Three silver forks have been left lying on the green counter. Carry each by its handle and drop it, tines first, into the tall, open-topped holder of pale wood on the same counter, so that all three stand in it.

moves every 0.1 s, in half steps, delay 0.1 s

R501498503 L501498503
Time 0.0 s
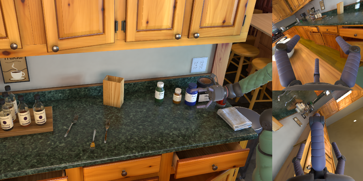C532 R589707572403507478522497403102e686642536 L684726419411507544543489589102e773658441

R501502503 L501502503
R501514503e502516501 L501514503e499518497
R501532503e501534503 L501530503e499536497
R501552503e498548504 L501550503e497552497
R501560503e497554507 L501558503e498558495
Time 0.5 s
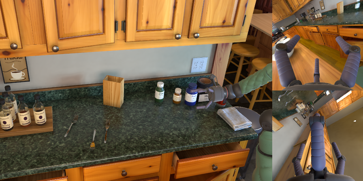C532 R589709572403507478522497402102e686643537 L684729419411507544543489589102e773660441

R501558503e497552507 L502558501e498558495
R501552503e498548504 L502550501e498552495
R501546503e499548502 L502546501e499550497
R501546503e502548501 L501544503e500550500
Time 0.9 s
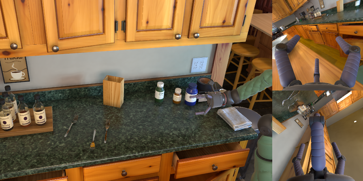C532 R589719572403507478522497402102e685652538 L684738419411507544544489589102e773669441

R501546503e503548499 L499546502e500550500
R501548503e503552499 L499548502e498552499
R502546501e503550499 L499544502e500550500
R502540501e508552493 L501538503e500548504
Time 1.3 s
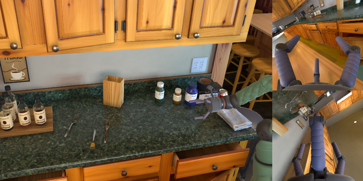C532 R589727572403507478522497402102e685660538 L684746419411507544543489589102e773677441

R501526503e509540491 L501524503e502536505
Re509524491
hold
hold
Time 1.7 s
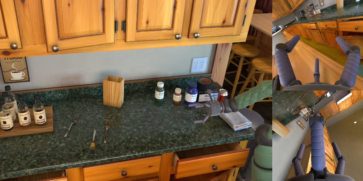C532 R589732572403507478522497402102e686667536 L684751419411507544543489589102e773683441

hold
hold
R485502500
R467506500505498498500
R432514500516496494500
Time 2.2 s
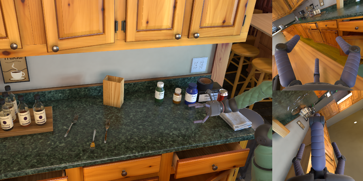C532 R589732572403507478522497402102e686667536 L684751419411507544543489589102e773683441

R405520501526492490466
R382526499537488486500
R371530498542486484460
R365534498547486484460
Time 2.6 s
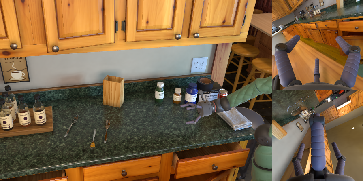C532 R576735572404514476526507404101e683666547 L684751419411507544544489589102e773683441

R362534499547488484460
R360536498547488484460
R360536498545488483460
R360538498545488483461
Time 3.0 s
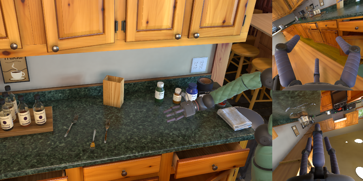C532 R554741571408529474535528410039e671668559 L684751419411507544543489589102e773683441

R361538501545488483500
R361538501547486484500
R361538501547486484500
R366538500544488485500
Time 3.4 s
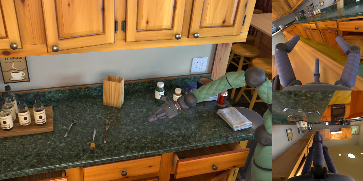C532 R531748570413544476544545423002e654672566 L684751419411507544543489589102e773683441

R370538500543490487500
R383536502540490490500
R398530502537492491500
R409528502533492491500
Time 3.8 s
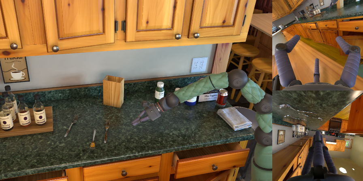C532 R512754570419555481553556436002e635677569 L683751419411507544543489589102e773683441

R418524502530492492500
R425526501529492494500
R429526501527492493500
R432526500529494494500
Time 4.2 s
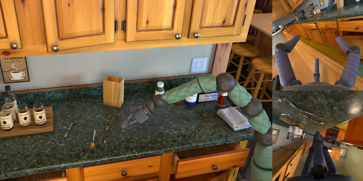C532 R496760570423563488560564452002e621683569 L683751419411507544543489589102e773683441

R428530500533494491500
R424536503537492491500
R421544504543492489500
R421552506544492489500
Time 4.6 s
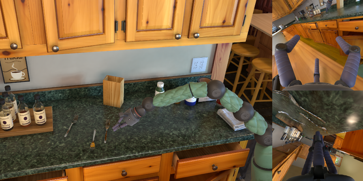C532 R484765569427568496565568466002e611694566 L683751419411507544543489589102e773683442

R431550506541494492500
R449544505531496494500
R469532506521496497500
R483518503
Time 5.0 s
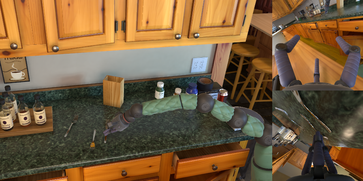C532 R473773570431572507570569482002e600711562 L683751419411507544543489589102e773683442

hold
hold
hold
hold
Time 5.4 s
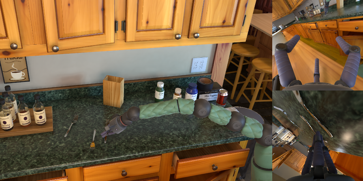C532 R469777570432572511571569488002e597717560 L683751419411507544543489589102e773683442

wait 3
R506494501
R506492501
hold
hold
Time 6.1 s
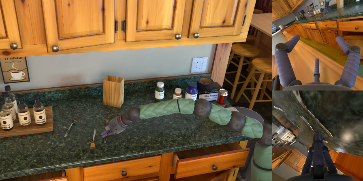C532 R470777570432572511571569488002e598717560 L683751419411507544543489589102e773683442

hold
R501504507
R500512511
R497518512
R499518508
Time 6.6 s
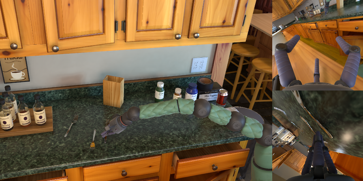C532 R469778571432572511571569488002e597717561 L683751419411507544543489589102e773683442

R501514503
hold
R509500500499502502500
R518498499
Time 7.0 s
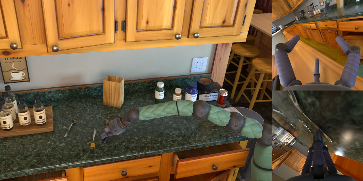C532 R469781572432572511571569488002e597719561 L683751419411507544543489589102e773683442

R531496499
R546496501501502503500
R557494504
R567496508502504505500
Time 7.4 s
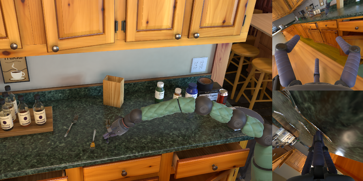C532 R473781572431571512570570487002e599713562 L683751419411507544543489589102e773683441

R570496514502506505500
R571496519501506507500
R568496524500508509500
R564496529502508510500
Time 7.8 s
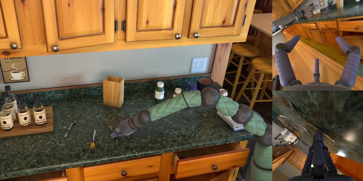C532 R484781574429569515567573486002e606702563 L683751419411507544544489589102e773683441

R557496530502508510500
R546496530502508510500
R540496529502508510500
R536498532501508512500
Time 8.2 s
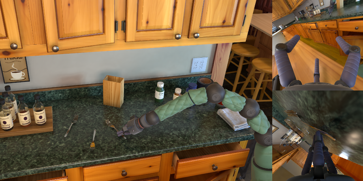C532 R492781579426564519562576484002e612697565 L683751419411507544544489589102e773683441

R535498534503510512500
R530498531502508510500
R525500522501506507500
R516502514501504503500
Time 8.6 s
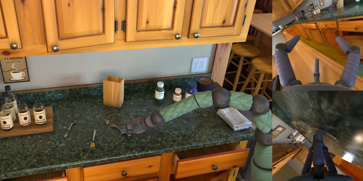C532 R497780584423559523557580482002e620702565 L684751419411507544544489589102e773683441

hold
R505500502
hold
hold
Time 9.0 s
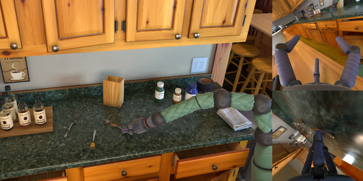C532 R498781585423559525556581482002e623704564 L683751419411507544543489589102e773683441

hold
R504484500501506503500
R512472499501514503538e515504487
R530460496501528503500e533510476
R547456493501538503500e541518468
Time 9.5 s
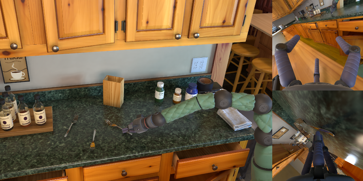C532 R499779585424558528555581480002e623705564 L683751419411507544543489589102e773683441

R551466495502538501500e545530468
R544480496502534501500e533540471
R529492500500524500500e515534481
Re508526488
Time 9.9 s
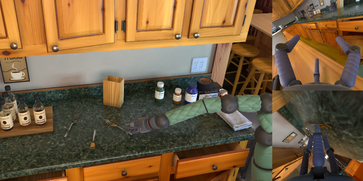C532 R506774584430557543549582470040e630708559 L684751419411507544543489589102e773683442

R505496502500508500500
hold
hold
hold
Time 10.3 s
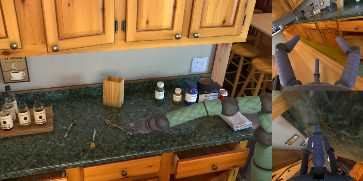C532 R507775584432557546548582468040e631711558 L683751419411507544543489589102e773683442

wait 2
R497506507499498502500
R491516511e491530500
R490526513e489540500
R491526509500498500480e492538499
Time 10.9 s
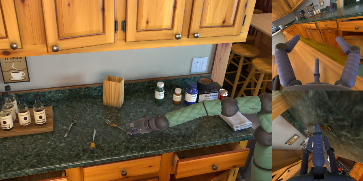C532 R506776585432557546547582468040e630712558 L684751419411507544543489589102e773683442

R498520505e496528498
R501510503
hold
R502504501
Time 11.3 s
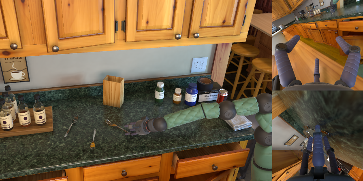C532 R505779586431557545548582468040e630717558 L683751419411507544543489589102e773683441

L502498501
hold
hold
hold
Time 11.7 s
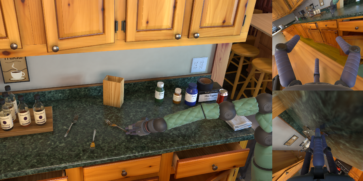C532 R504780586432557545548582468020e629718558 L683751419411507544543489589102e773683441

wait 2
R504498502
R504500502499502502500
hold
R504502502
R502504501500500500500
R502496501
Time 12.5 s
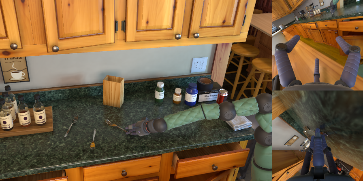C532 R505780586431557546547582468020e629718558 L684751419411507544543489589102e773683441

hold
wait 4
R504498502
R504500502501500498480
hold
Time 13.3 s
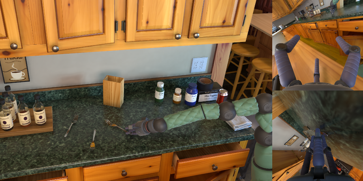C532 R504780586432557546547582468020e629718558 L683751419411507544543489589102e773683441

hold
R502498501
hold
hold
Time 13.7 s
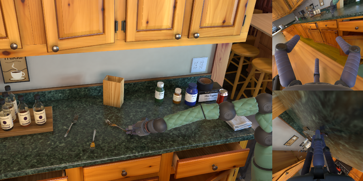C532 R505781586432557546548582468010e629718558 L683751419411507544543489589102e773683441

hold
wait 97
R502486501503498499500
R502474501505496498500
R502460501517490492500
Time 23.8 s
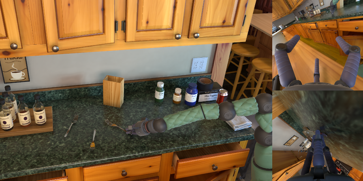C532 R505781586432557546548582469010e629718558 L683751419411507544543489589102e773683441

R500454500525484487500
R501452498536480483500
R496454498540478481500
R497456497541476481500
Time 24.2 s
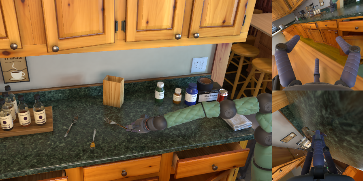C532 R504775586432556547555582482010e629715557 L683751419411507544543489589102e773683441

R495456498541476481500
R495458498541476481500
R495458498541476481500
R493458497540476481500
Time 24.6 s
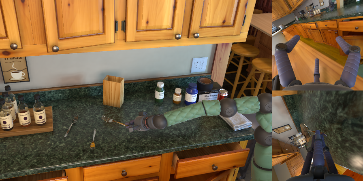C532 R503769585431552551564577508010e629712557 L683751419411507544543489589102e773683441

R491462496540476479500
R489462495541478481500
R489464495541478481500
R489466495541476481500
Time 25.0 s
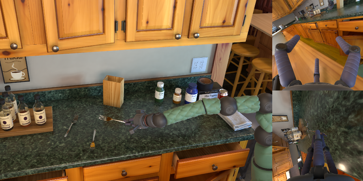C532 R501763585430548553569564533010e628709556 L683751419411507544543489589102e773683441

R489464495541476481500
R487466494540476481500
R488466492541476481500
R486468492540476481500
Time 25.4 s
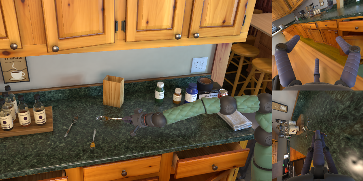C532 R499759584428544554570549553010e627708556 L683751419411507544543489589102e773683441

R486468492541476481500
R486472492541476481500
R484472493541476481500
R484474493541476481500
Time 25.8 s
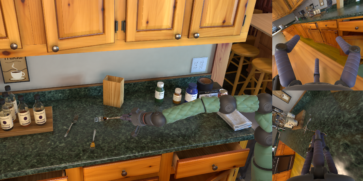C532 R496754582425539554565525572010e626706556 L683751419411507544543489589102e773683441

R484474493540476481500
R484474491540476481500
R483474490541476481500
R483476490541476481500
